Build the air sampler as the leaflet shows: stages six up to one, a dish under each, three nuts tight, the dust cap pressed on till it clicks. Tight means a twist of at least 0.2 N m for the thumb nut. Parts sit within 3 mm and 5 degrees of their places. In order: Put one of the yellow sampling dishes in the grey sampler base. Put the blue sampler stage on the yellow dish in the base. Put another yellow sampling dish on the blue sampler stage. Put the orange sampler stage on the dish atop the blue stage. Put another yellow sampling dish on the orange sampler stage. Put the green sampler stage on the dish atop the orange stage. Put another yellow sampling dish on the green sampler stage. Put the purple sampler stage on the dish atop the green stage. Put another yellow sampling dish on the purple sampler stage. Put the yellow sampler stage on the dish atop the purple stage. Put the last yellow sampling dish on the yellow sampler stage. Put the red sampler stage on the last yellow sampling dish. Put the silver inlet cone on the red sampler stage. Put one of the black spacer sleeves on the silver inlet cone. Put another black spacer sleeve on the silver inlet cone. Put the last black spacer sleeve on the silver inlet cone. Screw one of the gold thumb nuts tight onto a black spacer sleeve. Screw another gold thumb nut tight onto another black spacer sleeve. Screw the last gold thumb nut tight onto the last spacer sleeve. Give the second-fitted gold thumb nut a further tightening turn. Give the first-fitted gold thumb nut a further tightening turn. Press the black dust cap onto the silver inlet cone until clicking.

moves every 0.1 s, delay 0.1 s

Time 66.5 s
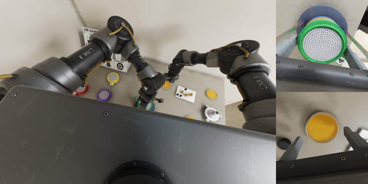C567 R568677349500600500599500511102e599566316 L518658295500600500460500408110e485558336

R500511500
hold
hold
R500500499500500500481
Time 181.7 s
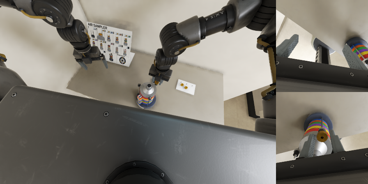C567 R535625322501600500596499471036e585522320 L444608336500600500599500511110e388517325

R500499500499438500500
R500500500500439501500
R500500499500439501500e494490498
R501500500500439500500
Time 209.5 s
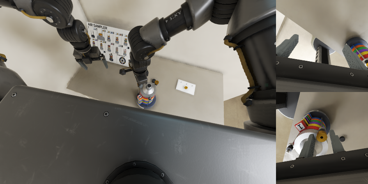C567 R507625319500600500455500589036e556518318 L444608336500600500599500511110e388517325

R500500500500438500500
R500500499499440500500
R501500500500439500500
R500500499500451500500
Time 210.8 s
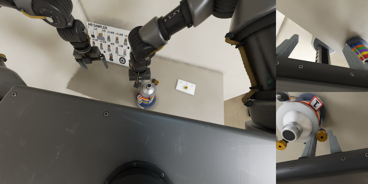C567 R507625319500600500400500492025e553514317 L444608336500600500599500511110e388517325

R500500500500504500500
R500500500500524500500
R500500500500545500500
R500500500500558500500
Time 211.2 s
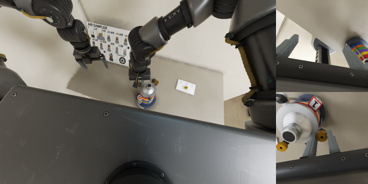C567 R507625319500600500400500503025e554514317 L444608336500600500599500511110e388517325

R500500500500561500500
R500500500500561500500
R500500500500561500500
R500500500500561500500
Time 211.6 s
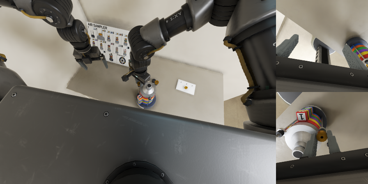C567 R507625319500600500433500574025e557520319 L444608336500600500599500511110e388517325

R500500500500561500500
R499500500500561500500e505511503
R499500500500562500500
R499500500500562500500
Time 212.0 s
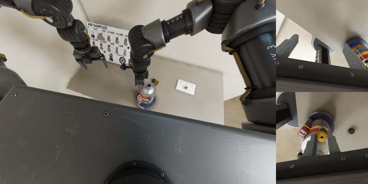C567 R507625319500600500510500600025e560525321 L444608336500600500599500511110e388517325

R499500500500561500500
R500500501500561500500
R500500501501561500500
R500500501501561500500e501499500
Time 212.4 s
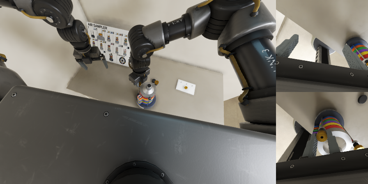C567 R507625319500600499580500559025e562531322 L444608336500600500599500511110e388517325

R500500501500562500500
R500500501500561500500e500502500
R500500501500561500500e500498500
R500500501500561499500
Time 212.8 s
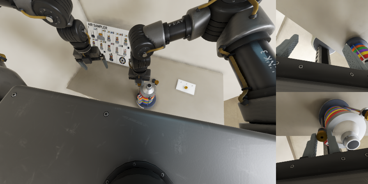C567 R507625319500600500600500490025e563532322 L444608336500600500599500511110e388517325

R500500501500561499500e499499500
R500500501500561499500e497495499
R500500501500562500500
R500500501500561500500e500499500
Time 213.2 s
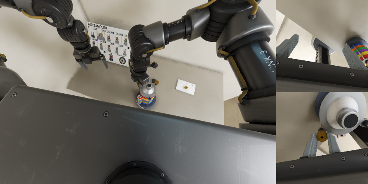C567 R507625319500600499551500414025e562531322 L444608336500600500599500511110e388517325

R500500500500562500500e500499500
R500500500500561499500
R500500500500562499500e499500500
R500500500500561500500e498497499
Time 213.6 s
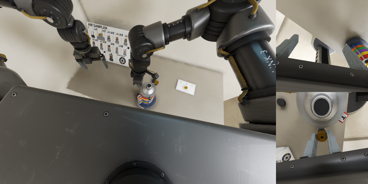C567 R507626319500600500471500404025e562532322 L444608336500600500599500511110e388517325

R500500500501557500514
R500500500501539500511
hold
R501500500
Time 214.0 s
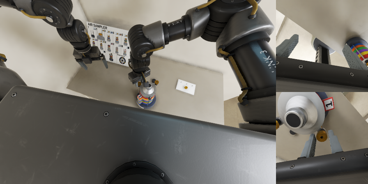C567 R507625319500600500415500448038e562532322 L444608336500600500599500511110e388517325

R501500499500496500500
R501500499500477500500
R500500500500455500500e496488498
R500500500500441500500
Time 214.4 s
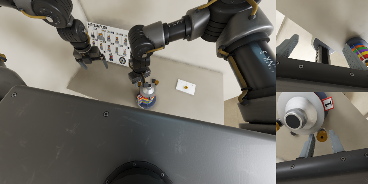C567 R507625319500600500415500447036e563532322 L444608336500600500599500511110e388517325

R500499500500439500500
R500499500499439500500
R500500500499438500500e493486497
R500500500500439500500
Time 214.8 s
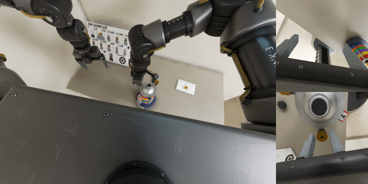C567 R507625319500600500486500401036e561527321 L444608336500600500599500511110e388517325

R500500499500439500500
R500500499500439500500
R500499500500438500500e494486496
R501499500500438501500
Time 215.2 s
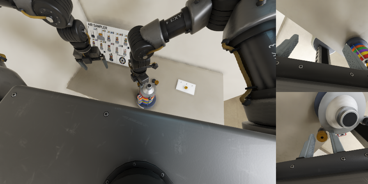C567 R507625319501600500555499417036e558522320 L444608336500600500599500511110e388517325

R500500500500438501500
R500500500500439500500e498496499
R500500500500439500500
R500500500500439500500e502502501
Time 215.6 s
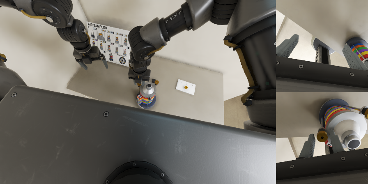C567 R507625319500600500600500496036e556518319 L444608336500600500599500511110e388517325

R501500500500438500500
R500500500500438500500e502503501
R500499500500438500500
R500500500500439500500e500499500
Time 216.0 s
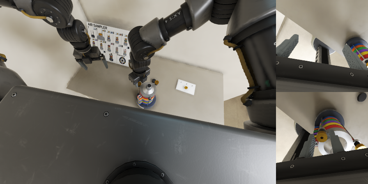C567 R507625319500600500570500571036e556518318 L444608336500600500599500511110e388517325

R500500500500439500500e502501501
R501500499500439500500
R501500500499438500500e503503501
R500500500499438500500
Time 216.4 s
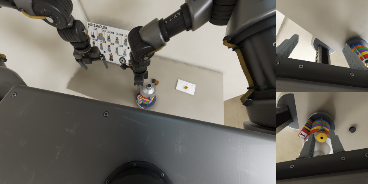C567 R507626319500600500495500600036e556518319 L444608336500600500599500511110e388517325

R500500500500439500500e500501500
R500499500500438500500e500499500
R500500499500438500500
R500500500500439500500
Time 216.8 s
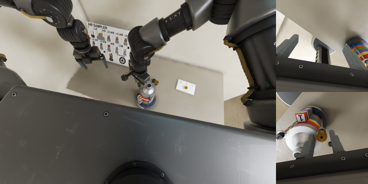C567 R507625319500600500422500563036e556518318 L444608336500600500599500511110e388517325

R500500500500443500500
R500499500500462500500
R500500499499483500500
hold
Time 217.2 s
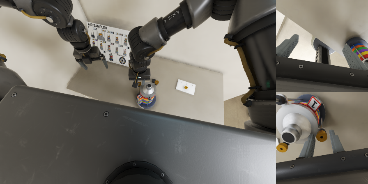C567 R507625319500600500400500495036e554515317 L444608336500600500599500511110e388517325

hold
hold
R500499500500500500464
hold
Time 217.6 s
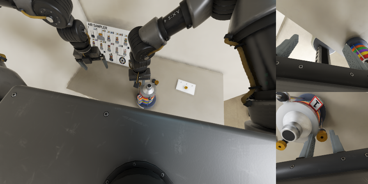C567 R507625319500600499400500492036e554515317 L444608336500600500599500511110e388517325

hold
hold
hold
hold
R500500500500513500500
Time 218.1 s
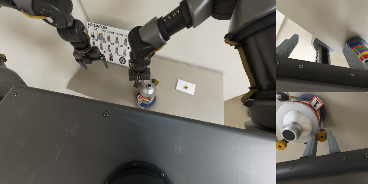C567 R507625319500600499400500492025e554515317 L444608336500600500599500511110e388517325

R500500500501535500500
R500500500501553500500
R500500500500560500500
R500500500500561501500
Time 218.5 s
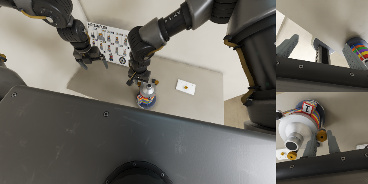C567 R507625319501600500409501541025e555517318 L444608336500600500599500511110e388517325

R500500500500561500500e508511504
R500500500500561500500
R500500500500562500500
R500500500500562500500
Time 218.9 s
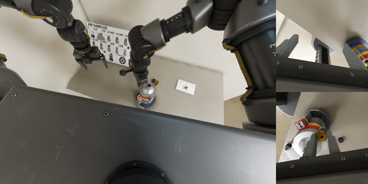C567 R507625319500600500458501591025e558522320 L444608336500600500599500511110e388517325

R499500500500561500500
R499500500500561500500
R499500500501562500500e503511502
R500500500501561500500
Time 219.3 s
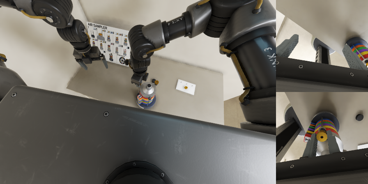C567 R507625319500600499549500587025e561528321 L444608336500600500599500511110e388517325

R500500501500561500500
R500500501500561500500e502507501
R500500501500561500500e500499500
R500500501501561500500
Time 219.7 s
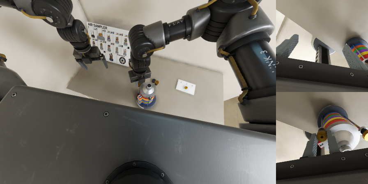C567 R507625319500600499598500522025e563532322 L444608336500600500599500511110e388517325

R500500501500561499500e497496499
R500500501500562500500e497498499
R500500501500561500500
R500500501500562500500e500500500
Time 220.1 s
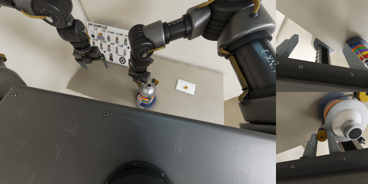C567 R507625319500600500582500442025e562531322 L444608336500600500599500511110e388517325

R500500501500561500500e500499500
R500500501500561499500e498502500
R500500500500561499500e499499500
R500500500500562500500e498498499
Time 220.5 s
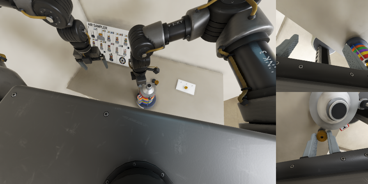C567 R507625319500600500512500401025e563532322 L444608336500600500599500511110e388517325

R500500500500562500500e501498500
R500500500500561500500e500499500
R500500500500561500500
R500500500500549500500e500503500
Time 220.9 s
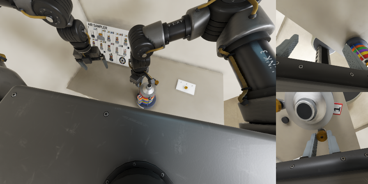C567 R507626319500600500435500424025e562532322 L444608336500600500599500511110e388517325

R500500500500526500500
hold
R500500500500501500500
hold
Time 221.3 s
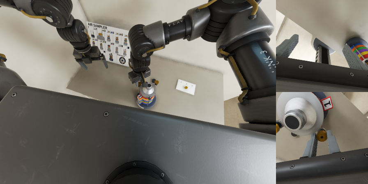C567 R507625319500600500413500450025e563532322 L444608336500600500599500511110e388517325

R500500500500500500514
R500500500500500500511
hold
hold
hold
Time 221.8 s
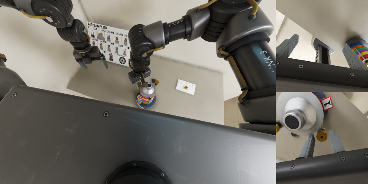C567 R507625319500600500413500451035e563532322 L444608336500600500599500511110e388517325

hold
R501498500
R504489502500498500500
R510480506500494500500
R524478516500481500504
R539483524500467500500
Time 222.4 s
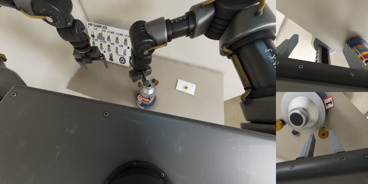C567 R508621320500600500415500448036e565529322 L444608336500600500599500511110e388517325

R549490529500459500500
R553496529500457500497
R553503526500456500500e540490493
R554509522500456500500e539494492
